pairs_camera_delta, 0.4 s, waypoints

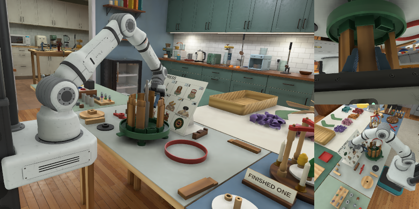R -33 1 1099, -22 81 -55, 97 12 -21, 35. Base. Camera 428, 7 -96 -26

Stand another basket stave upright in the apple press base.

position x=+0 y=+9 z=+3 grip=-10 | base forward=+0 left=+0 turn_left=+0.0
